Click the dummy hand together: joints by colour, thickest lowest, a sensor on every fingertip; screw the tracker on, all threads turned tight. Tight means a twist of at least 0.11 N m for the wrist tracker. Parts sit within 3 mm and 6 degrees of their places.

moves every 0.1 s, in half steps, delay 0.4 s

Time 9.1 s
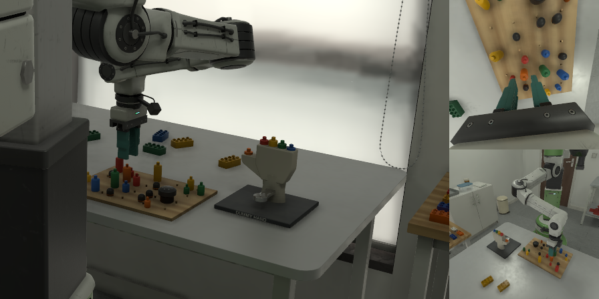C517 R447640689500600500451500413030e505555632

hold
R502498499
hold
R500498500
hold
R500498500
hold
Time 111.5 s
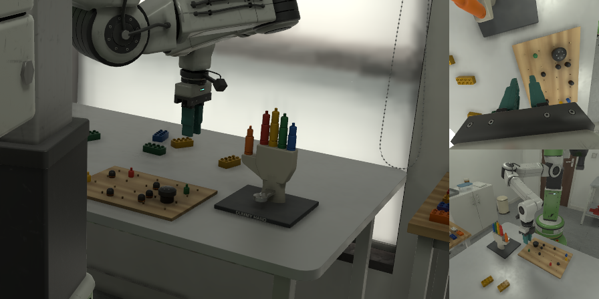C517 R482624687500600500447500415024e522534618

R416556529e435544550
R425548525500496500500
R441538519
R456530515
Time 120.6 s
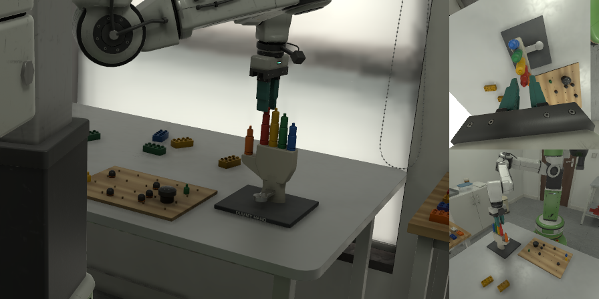C517 R531599674500600500439500421024e536519591

R411478510500490500500e482474522
R396514512498490501500e485498533
R395538510498490501500e486512540
R399552509500490500500e485520545
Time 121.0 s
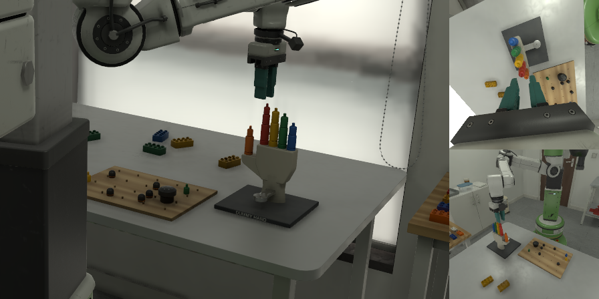C517 R526588674501600500441501419024e534511591

R402560509500490500500e484526547
R404562511501490502500e480532552
R406564511501490502500e477536554
R405564510500490500500e474538557
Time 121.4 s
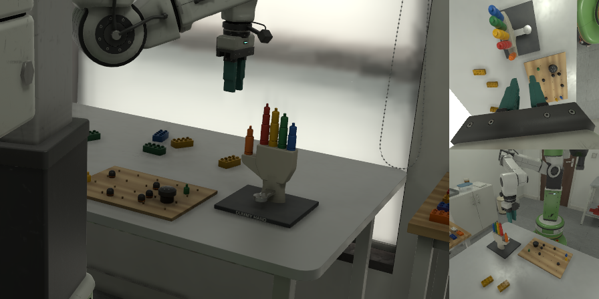C517 R505592677501600500447500415024e531512599

R405564510500490500500e468538559
R405564510500490500500e462542561
R408564510501490502500e460546558
R406562511501490502500e457546555
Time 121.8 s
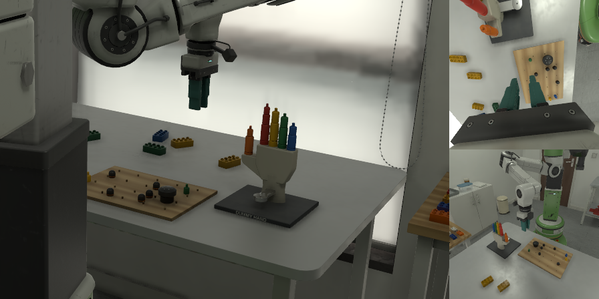C517 R485605679500600500453500412024e526520610

R407562508500490500500e450546556
R405562510500490500500e444550558
R405562510500490500500e439550555
R405562510502490499500
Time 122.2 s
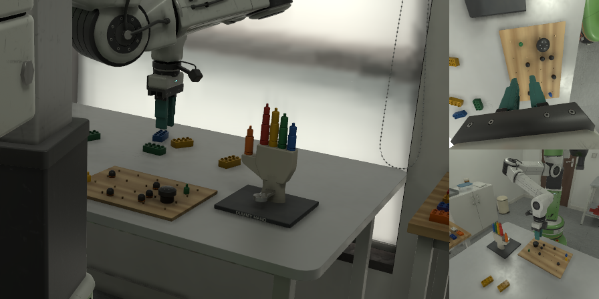C517 R466619681500600500460500408024e517529623

R405562510500490500500
R412552509501490502500
R424548507501492502500e438538532
R438540506503494500500
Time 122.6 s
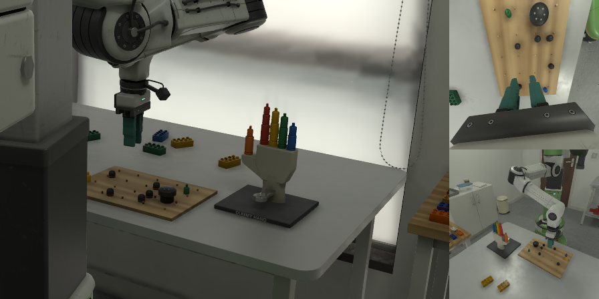C517 R446632683501600499467500406024e504540635

R453528505500496500500
R471518503500496500500
R487506503
hold
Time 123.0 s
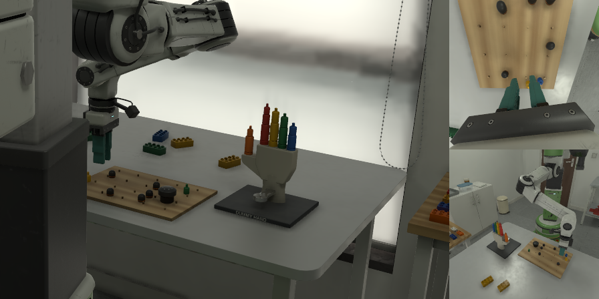C517 R428643685500600500473500404024e491548642

hold
hold
hold
hold
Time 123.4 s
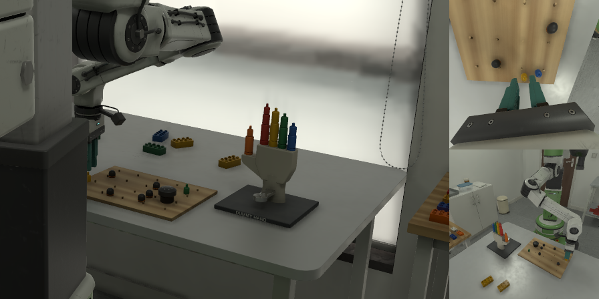C517 R423647686500600500475500403024e487551643

R502498499
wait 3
R500518500
R500534500
R499538498
R497526500
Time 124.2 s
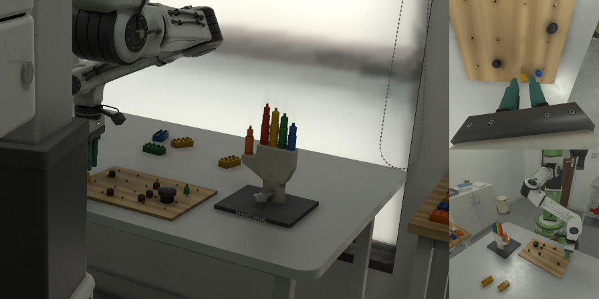C517 R423647686500600500475500403024e488550643

R498514501
R500504500
hold
R499498498500500500476
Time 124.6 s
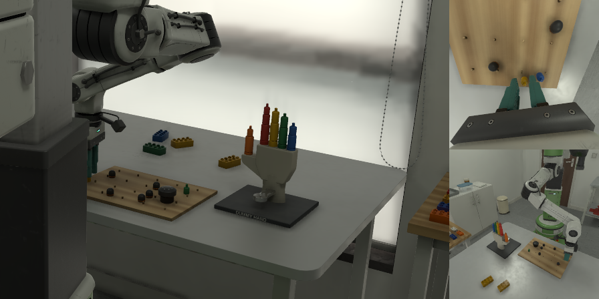C517 R423653685500600500475500403024e486555643

R500500500
hold
hold
hold
hold
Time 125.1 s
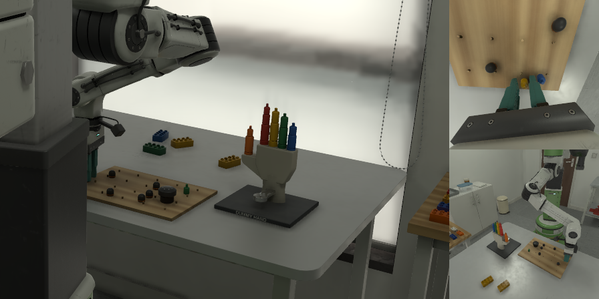C517 R423654686500600500475500403024e486556643

hold
hold
R504478499e506480501
R513456497e519464498
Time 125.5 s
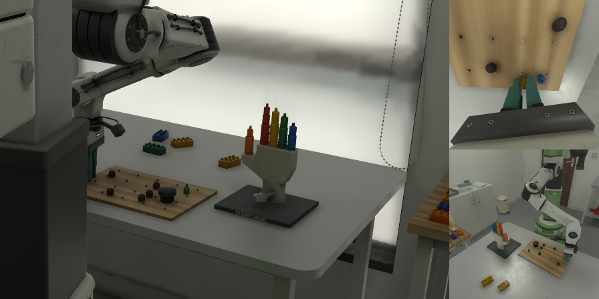C517 R423654686500600500475500403014e486556643

R537440496500502500500e541456487
R562438491e562452475
R584436489498504501500e576448464
R594440486
R598438488500504500500
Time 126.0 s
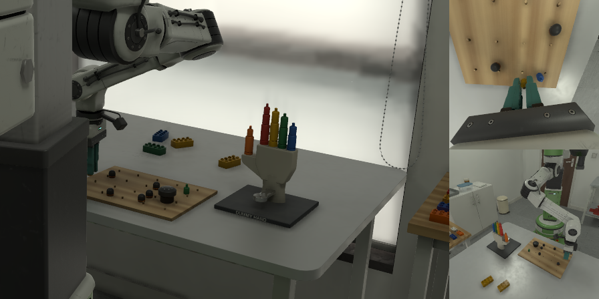C517 R426647685500600500475500403014e490550642

R598438488e567440449
R597440486500502500500
R597438486499502498500
R598440488499504498500
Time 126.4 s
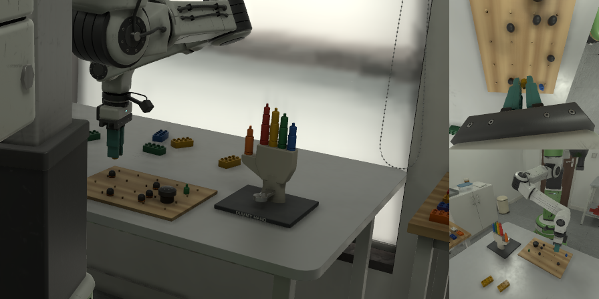C517 R445634683500600500472500404014e506540633

R596440489e549452440
R597440486498504501500e544450439
R595440488e539454437
R597442486500504500500e534462440
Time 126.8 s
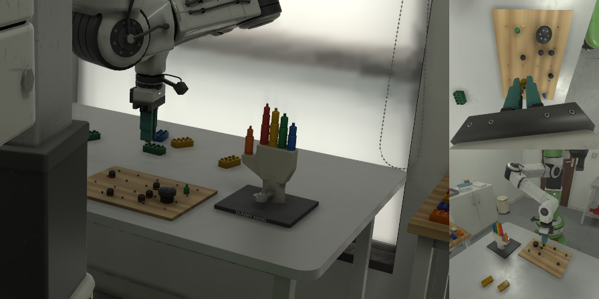C517 R465621680500600500470500404014e519529621

R596438489e529464441
R598438488499504498500e524468444
R598440488e520468445
R597440486500502500500e517470448
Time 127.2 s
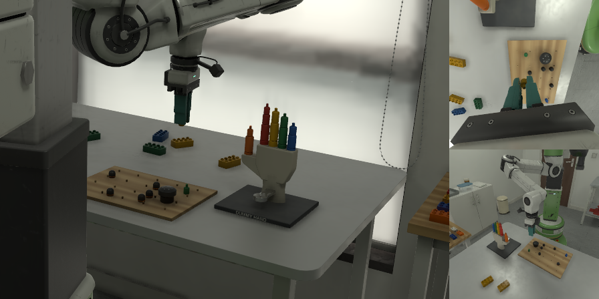C517 R486608677499600500468500405014e527519608

R597442486500502500500e515476452
R600454487500504500500e515486457
R602466487e512494464
R597484486500504500500e511504473
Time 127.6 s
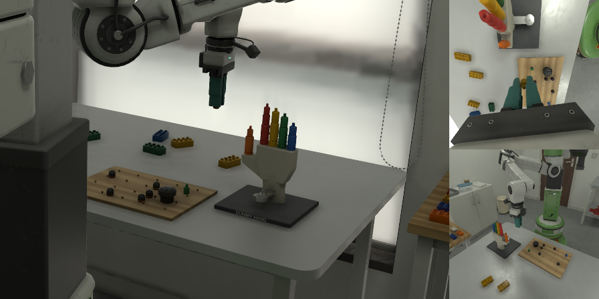C517 R506596675500600500466500406014e532513596

R584500489e511512481
R562510491
R542512495
R522510498
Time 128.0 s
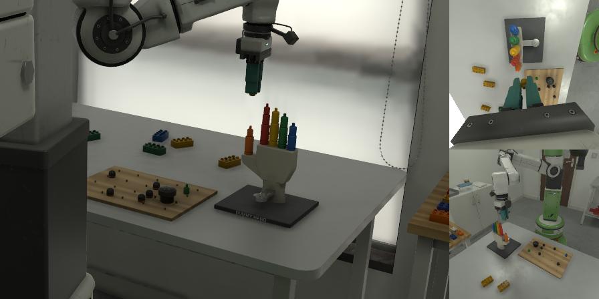C517 R527588672499600500464500407014e535511588

hold
hold
R499498498
hold
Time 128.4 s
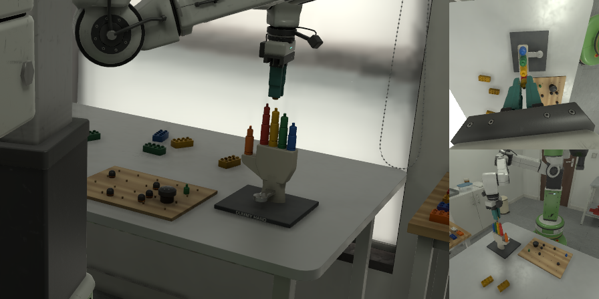C517 R537591671499600500464500407014e536514586

R500506500
R499522498500502497500
R499528498
R499520498
R500510500500508500500
R500506500500522500500e498496504
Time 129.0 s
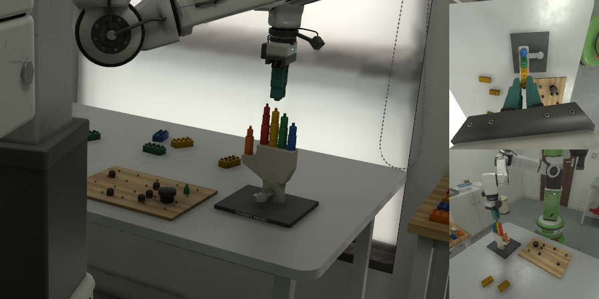C517 R537592671500600500463500407014e537515586

R500506500500534500500
R500508500500538500500
R499508498500530500500
R499506498500516500500
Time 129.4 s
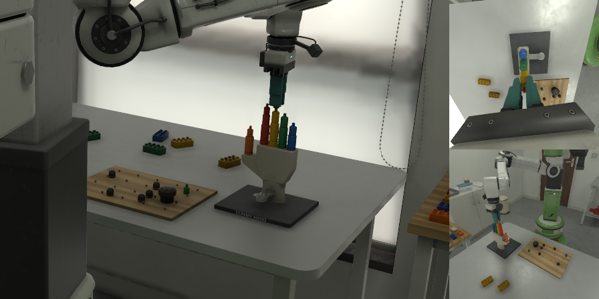C517 R537595671501600500459500409014e537516587

hold
hold
R500508500
R500510500
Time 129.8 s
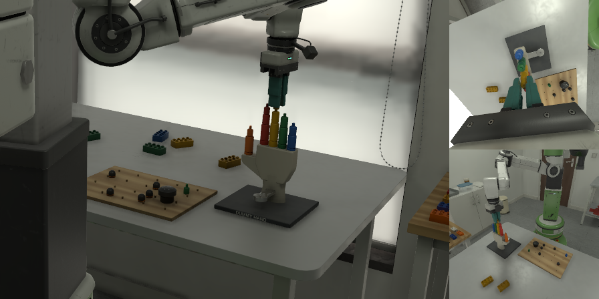C517 R537596671501600500439501420014e537516587

R499514498
R499518498
R499524498e501510504
R499526498e501510504
R499524498e501510504
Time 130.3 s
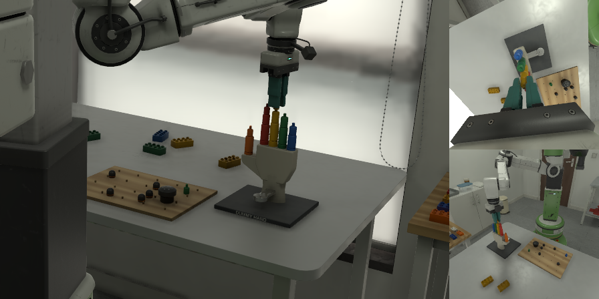C517 R537596671501600500439501421014e537516587

hold
hold
hold
R499508498
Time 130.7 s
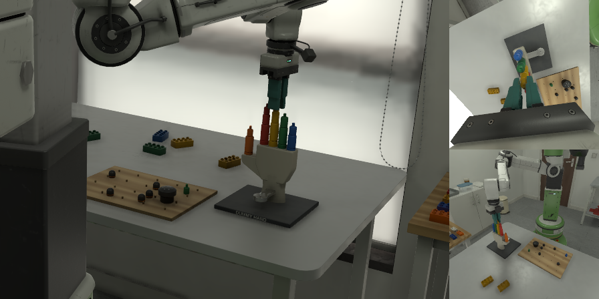C517 R537597671501600500439501421014e537516588

R499496498
R499494498
hold
hold
R500494500498500501510
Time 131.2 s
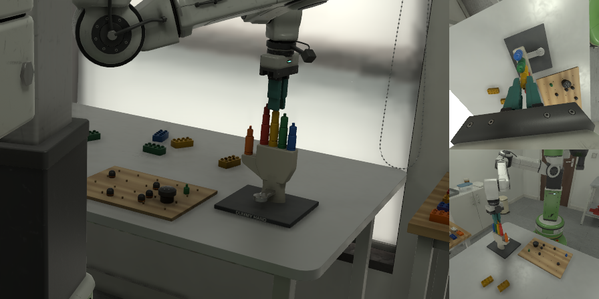C517 R537598671501600500439501421014e537516587

hold
hold
hold
hold
hold
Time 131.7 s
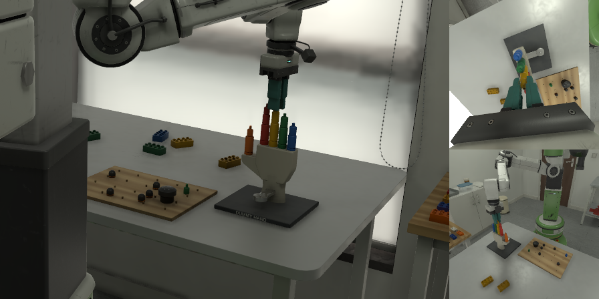C517 R537598671500600500439500421014e537517588

hold
hold
hold
hold
R499490498
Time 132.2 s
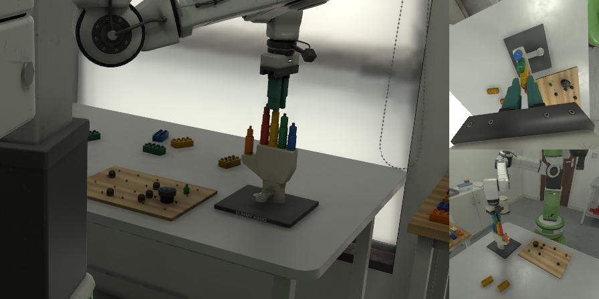C517 R537597671500600500439500421024e536516588

R499470498
R489448499502498499500
R470434501500496500500e494472492
R446446503500496500500e496486498
R418482504500496500500e496496508
R410524503500496500500e497508518
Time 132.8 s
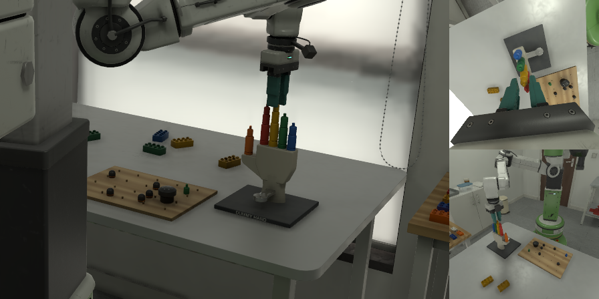C517 R537593671500600500439500421024e536513587

R416556504500494500500e497518525
R430580502e498532530
R440590502500496500500e499544531
R446594503501494502500e499550531
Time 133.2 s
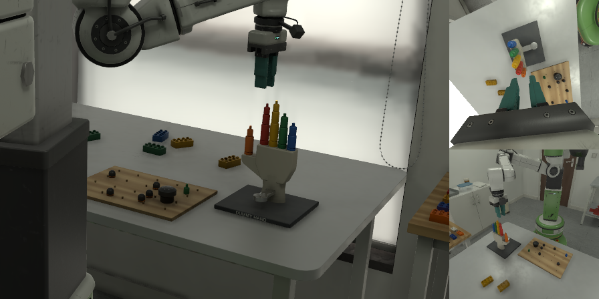C517 R523585671501600500441500419024e535512588

R448596503501494502500
R447596501500494500500
R449596500
R449594500500496500500e489558534
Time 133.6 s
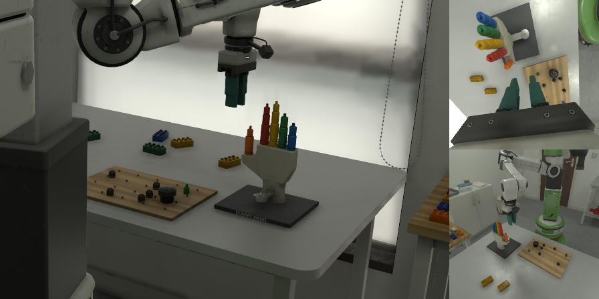C517 R509602672501600500444500417024e535520594

R450594502500494500500e483558539
R451586503
R457574501501496502500
R467558501
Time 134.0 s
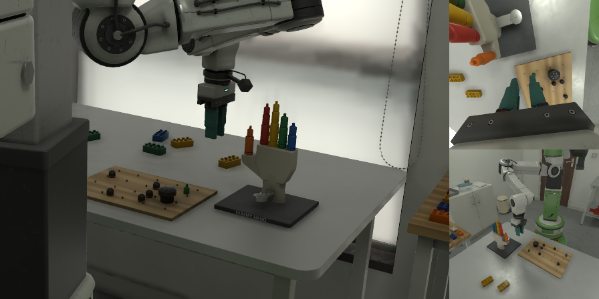C517 R498623672501600500447500415024e533533602

R476542502500498500500
R484526500
R494512499
hold
